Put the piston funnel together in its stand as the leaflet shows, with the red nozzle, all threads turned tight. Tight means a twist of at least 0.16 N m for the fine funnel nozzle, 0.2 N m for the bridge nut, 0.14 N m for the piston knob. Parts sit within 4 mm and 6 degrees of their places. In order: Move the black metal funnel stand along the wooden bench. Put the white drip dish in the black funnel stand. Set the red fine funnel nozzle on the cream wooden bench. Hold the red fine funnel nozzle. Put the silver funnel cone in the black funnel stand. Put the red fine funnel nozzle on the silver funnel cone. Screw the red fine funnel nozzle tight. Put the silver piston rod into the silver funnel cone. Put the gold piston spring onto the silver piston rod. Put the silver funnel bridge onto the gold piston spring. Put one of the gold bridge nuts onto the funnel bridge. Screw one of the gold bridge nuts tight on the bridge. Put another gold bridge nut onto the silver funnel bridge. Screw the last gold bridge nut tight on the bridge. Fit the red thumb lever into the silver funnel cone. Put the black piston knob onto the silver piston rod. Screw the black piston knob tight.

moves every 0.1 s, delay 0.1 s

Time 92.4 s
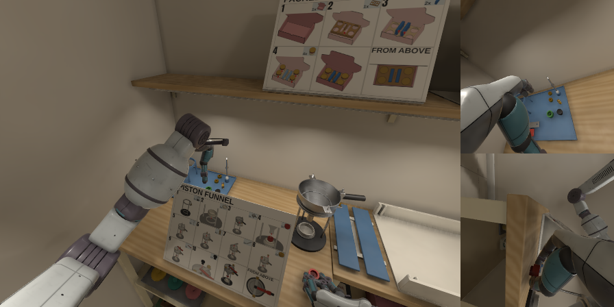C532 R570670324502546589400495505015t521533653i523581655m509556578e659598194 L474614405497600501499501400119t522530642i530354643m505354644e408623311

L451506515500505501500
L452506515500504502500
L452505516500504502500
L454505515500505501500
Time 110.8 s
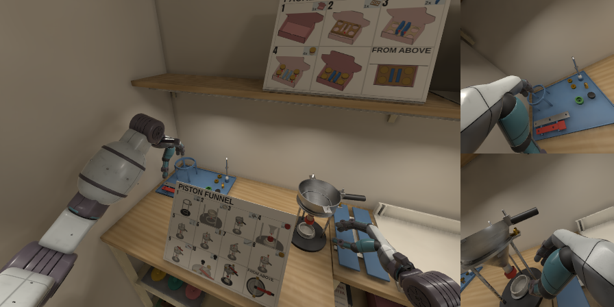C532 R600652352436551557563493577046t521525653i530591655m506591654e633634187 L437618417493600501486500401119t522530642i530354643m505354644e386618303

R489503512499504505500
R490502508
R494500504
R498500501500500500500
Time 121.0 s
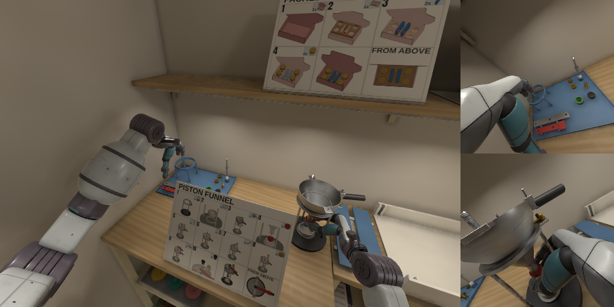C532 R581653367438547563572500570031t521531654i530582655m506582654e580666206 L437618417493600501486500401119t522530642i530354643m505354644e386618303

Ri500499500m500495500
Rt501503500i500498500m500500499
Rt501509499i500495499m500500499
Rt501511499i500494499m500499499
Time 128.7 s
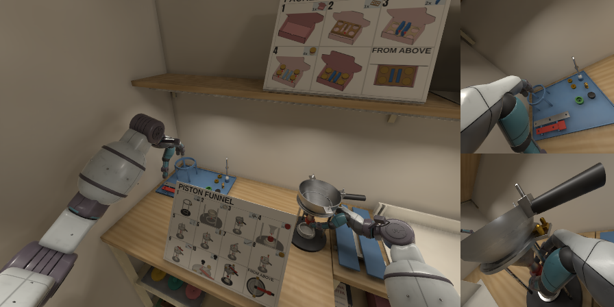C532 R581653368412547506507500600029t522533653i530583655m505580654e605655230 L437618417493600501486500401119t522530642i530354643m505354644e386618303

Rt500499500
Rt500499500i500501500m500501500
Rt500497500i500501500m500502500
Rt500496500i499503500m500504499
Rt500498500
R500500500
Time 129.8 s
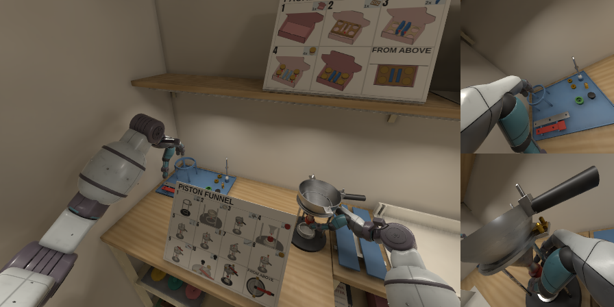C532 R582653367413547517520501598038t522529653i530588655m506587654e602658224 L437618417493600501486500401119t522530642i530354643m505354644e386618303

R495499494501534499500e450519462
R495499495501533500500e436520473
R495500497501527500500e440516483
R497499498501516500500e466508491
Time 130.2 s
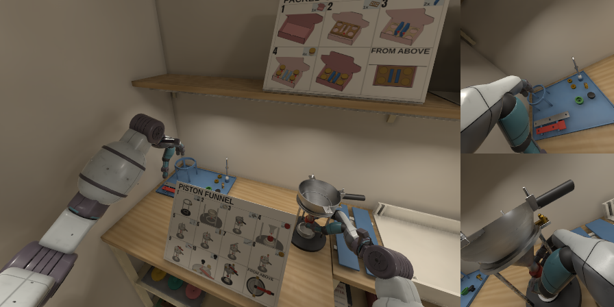C532 R581653367430547554561500579038t521529653i530588655m506588654e583665210 L437618417493600501486500401119t522530642i530354643m505354644e386618304

hold
R501500500500501500500
hold
Rt500502500i500496500m500497500
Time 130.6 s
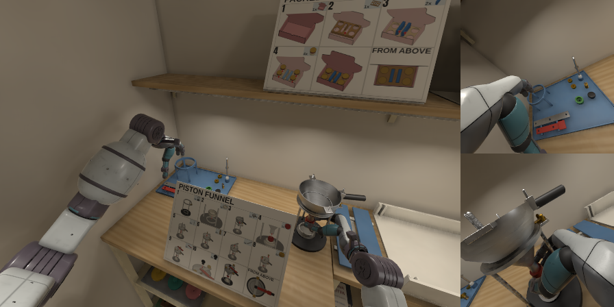C532 R581653366438547563572500570038t521529653i530588655m506588654e575667207 L437618417493600501486500401119t522530642i530354643m505354644e386618303

Rt500504500i500494500m500495500
Rt500504500i500494500m500495500
Rt500504500i500494500m500495500
Rt500499500i500499499m500495500
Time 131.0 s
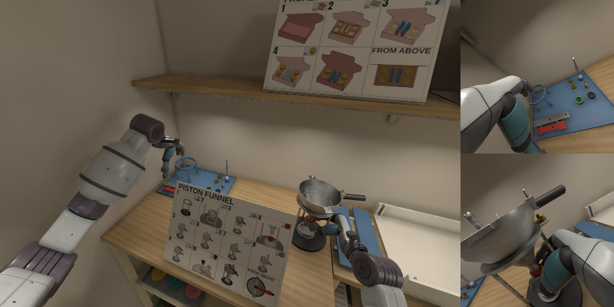C532 R581653367439547563572500570031t521532653i530584655m506583655e575667207 L437618417493600501486500401119t522530642i530354643m505354644e387618303

Rm500495500
Rt500504499i499494498m500499499
Rt501511498i499491499m500499499
Rt501512498
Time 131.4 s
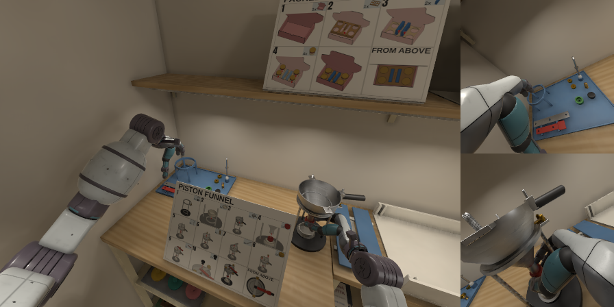C532 R581653367438547563572500570030t521531653i530583654m506580655e575667207 L437618417493600501486500401119t522530642i530354643m505354644e386618303

Rm500498499
Ri500492498
Ri500491498m500497499
R500501501500495500500e508499503
R502502503500485500500e526494510
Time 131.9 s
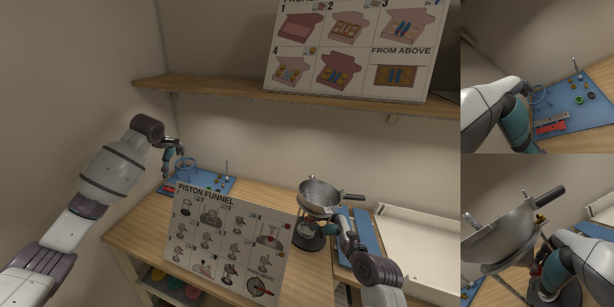C532 R581653367439547563572500570028t521533653i530582655m506581654e575667207 L437618417493600501486500401119t522530642i530354643m505354644e386618303

R504502504499474500500t500511498e546488520
R505501506499466500500t500512497i500489497e555483531
R505501506500463500500t500513497i500488497m500496499e558478539
R504501506500465500500e553476543
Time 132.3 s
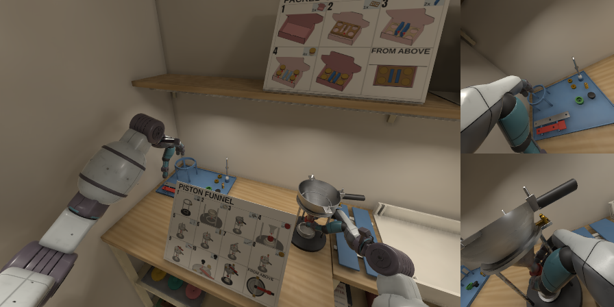C532 R581653368422547541547500588027t522533653i530582655m506580654e589664215 L437618417493600501486500401119t522530642i530354643m505354644e386618304

R503500505500470500500m500497499
R503500503500481500500
hold
R501500499
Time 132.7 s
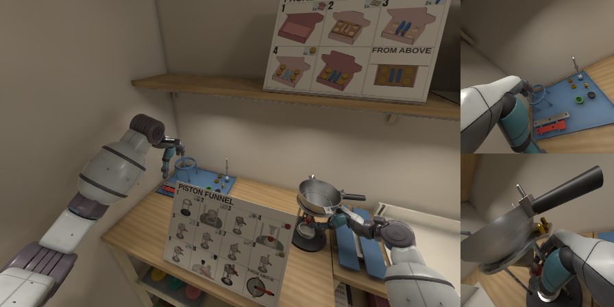C532 R582653368412547507508500600027t522533653i531582655m506580654e606655229 L437618417493600501486500401119t522530642i530354643m505354644e386618303

hold
Rt500510498i499491498m500498499
Rt500503499i500497499m500499499
Rt500499500i500501500m501500500
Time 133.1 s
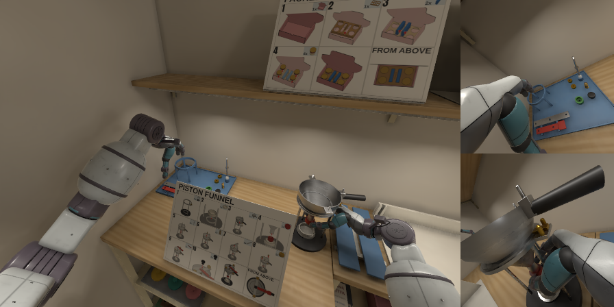C532 R582653368412547506507500600028t522533653i531582656m505581654e606655230 L437618417493600501486500401119t522530642i530354643m505354644e386618303

Rm500501500
Rt500499500
Rt500499500i500501500m500501500
Rt500497500i500502500m500503500
Rt500495500i500506499m500506499
Rt500497500i499504499m500505500
Ri499502499m500503500
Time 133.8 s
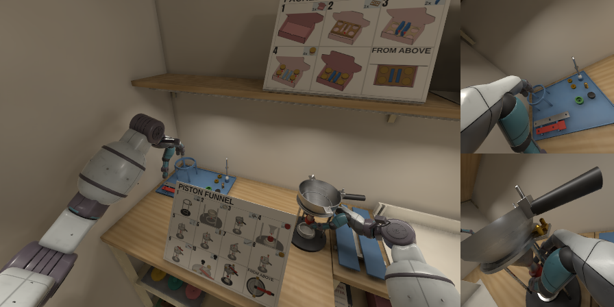C532 R582653368412547506507500600036t522529653i531587655m506585655e606655230 L437618417493600501486500401119t522530642i530354643m505354644e386618303

R499500500499501500500i499499500
R499500498499511500500
R498500496500523500500
R497501493500531500500
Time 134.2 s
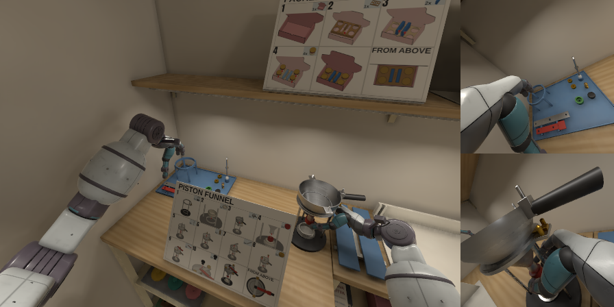C532 R582653368413547510512501599039t522528653i530588655m506588655e605656227 L437618417493600501486500401119t522530642i530354643m505354644e386618303

R496499493501534500500e461519455
R494499494501534500500e446520464
R494500495501532500500e434520474
R495499497501525500500e444515485
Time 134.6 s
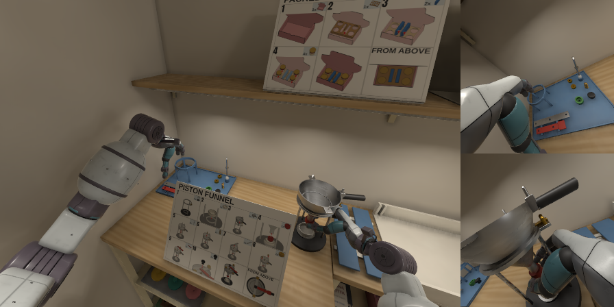C532 R582653367426547547554501584039t522528653i530588655m506588655e589663211 L437618417493600501486500401119t522530642i530354643m505354644e386618304

Re471507493
R500500500500504500500e491502498
R501500501500501500500e499500500
hold
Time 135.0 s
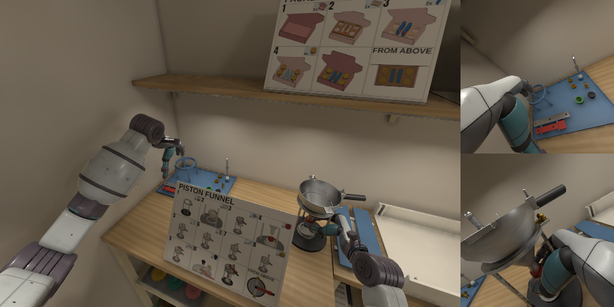C532 R581652366438547563571500570039t522528653i530588655m506588655e575667207 L437618417493600501486500401119t522530642i530354643m505354644e387618303

hold
Rt500503500i500496500m500496500
R500499500t500505500i500494500m500495500
Ri500494500m500495500
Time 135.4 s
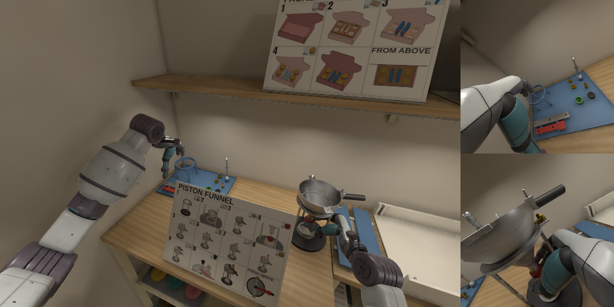C532 R581653367438547563572500570038t522528653i530587655m506587655e575667207 L437618417493600501486500401119t522530642i530354643m505354644e386618303

Rt500504500i500494500m500495500
Rt499499500i500499500m500495500
Rm500495500
Rt500504499i500495498m500499499
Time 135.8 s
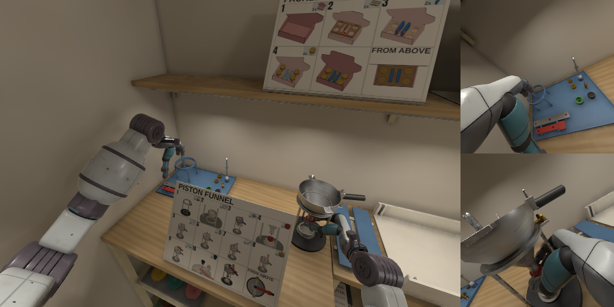C532 R581653367438547563572500570031t522531653i530583655m506581655e575667207 L437618417493600501486500401119t522530642i530354643m505354644e386618303

Rt501510498i500491498m500499499
Rt501512498i500491498m500498499
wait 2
Ri500491498m500497499
R501501501500494500500t501511498e511498503
R503501502500483500500e531493511
R505501504500472500500t500512497i499490497e547488522
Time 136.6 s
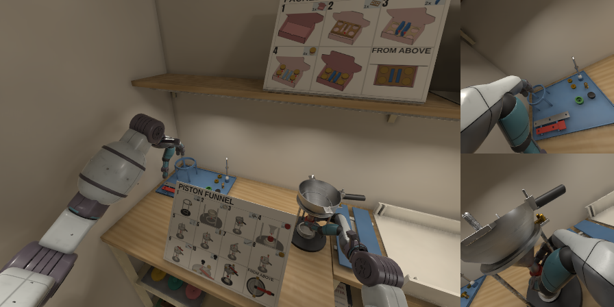C532 R581653367437547561570500572028t522532653i530582655m505580654e577667208 L437618417493600501486500401119t522530642i530354643m505354644e387618303

R505501506500465500500t500513497i499489497e555482532
R505500506500464500500t500514497i499488497e558477539
R504500506500466500500m501497499e551475543
R504500504500471501500
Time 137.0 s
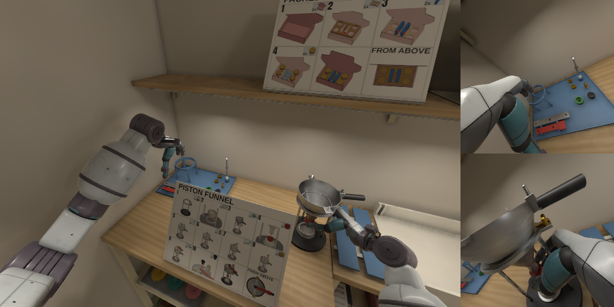C532 R581653367417547529533500595027t522533653i530582655m505579654e597661219 L437618417493600501486500401119t522530642i530354643m505354644e386618303

R503499502500483500500
hold
hold
hold
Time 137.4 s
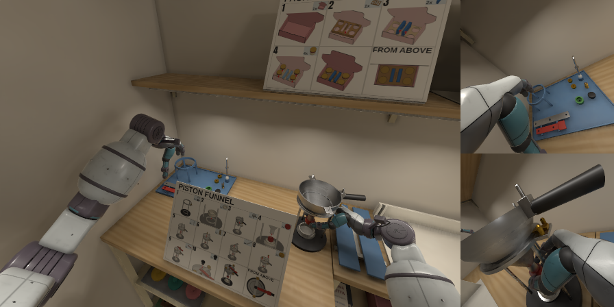C532 R582653367412547506507500600027t523533653i530582655m506579654e606655229 L437618417493600501486500401119t522530642i530354643m505354644e386618303

Rt500509498i500492498m500498499
Rt500502500i500498500m500499500
Rt500499500i500501500m500501500
hold
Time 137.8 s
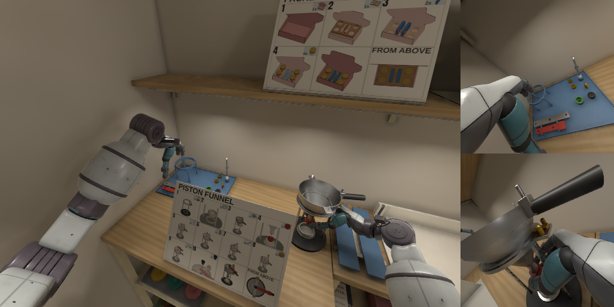C532 R582653367412547506507500600029t523532654i530583656m506580655e607655230 L437618417493600501486500401119t522530642i530354643m505354644e386618303

Rt500499500
Rt500499500i500500499m500501500
Rt500496500i500503500m500504500
Ri500505499m500508499
Rt499497499i499505499m500506499
Rt499499500i499501500m500503500
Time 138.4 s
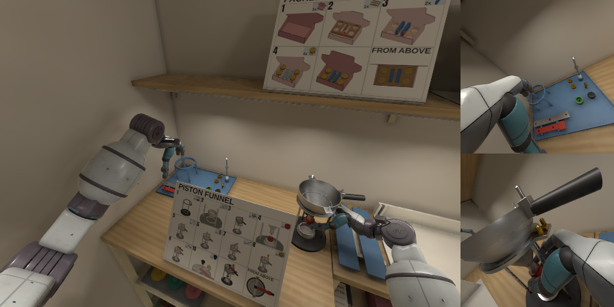C532 R582653367412547506507500600038t523528654i530588655m506587654e607655230 L437618417493600501486500401119t522530642i530354643m505354644e386618303

R499500500500503500500t499500500i500499500
R499500498500514500500
R498500495500525500500
R496500493500531500500
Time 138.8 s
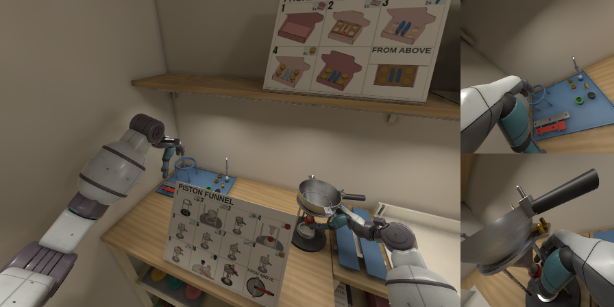C532 R582653367414547517519500598040t522528654i530588655m506588655e605656226 L437618417493600501486500401119t522530642i530354643m505354644e386618303

R495499493500534500500e459519457
R494499494501534500500e443521467
R494500495501532500500e435520476
R495500498501522500500e449513487
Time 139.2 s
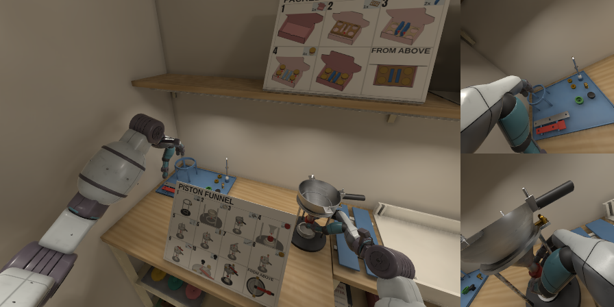C532 R581653366430547553561500580039t522528654i530588655m506588655e588664210 L437618417493600501486500401119t522530642i530354643m505354644e386618303

R498499500501511500500e477505495
hold
R501502500
hold
